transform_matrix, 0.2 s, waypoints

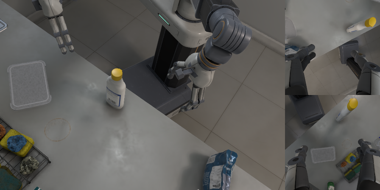R 608 137 1161, -13 18 -98, 30 94 14, 126, tips 0 -75 146, 12 74 147, -12 74 147. L 419 498 1158, 18 -15 -97, -20 -97 11, 94, tips 0 58 146, 12 -53 147, -12 -53 147. Camera 814 730 1780, -39 -37 -84, -81 57 13
right matrix: -0.945 0.303 -0.126 0.608 0.279 0.943 0.182 0.137 0.174 0.137 -0.975 1.161; gripper: 0.126; thumb: 0.000 -0.075 0.146; index: 0.012 0.074 0.147; middle: -0.012 0.074 0.147
left matrix: 0.963 -0.199 0.179 0.419 -0.174 -0.974 -0.148 0.498 0.204 0.111 -0.973 1.158; gripper: 0.094; thumb: 0.000 0.058 0.146; index: 0.012 -0.053 0.147; middle: -0.012 -0.053 0.147

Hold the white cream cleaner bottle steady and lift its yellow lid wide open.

right matrix: -0.745 0.638 -0.196 0.587 0.520 0.739 0.428 0.158 0.418 0.217 -0.882 1.129
left matrix: 0.830 -0.441 0.341 0.431 -0.320 -0.878 -0.356 0.461 0.457 0.187 -0.870 1.120; gripper: 0.075; thumb: 0.000 0.047 0.146; index: 0.012 -0.043 0.147; middle: -0.012 -0.043 0.147
